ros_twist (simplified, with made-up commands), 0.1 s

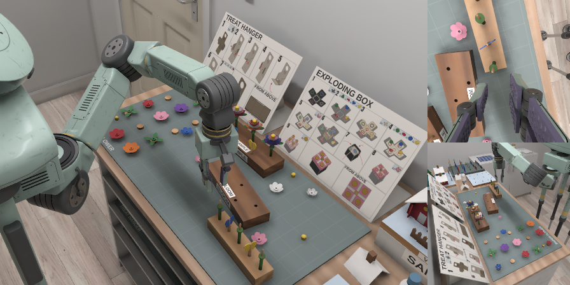R 538 -191 174, 0 0 -100, -96 29 1, 28. Base. Camera 78 -826 955, 44 62 -65, 82 -57 1

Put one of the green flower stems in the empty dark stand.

twist: {linear: {x: 0.015, y: -0.033, z: -0.068}, angular: {x: -0.01, y: -0.03, z: 0.66}}
gripper: {position: 0.028}
cmd_vel: {linear: {x: 0.000, y: 0.000}, angular: {z: 0.00}}
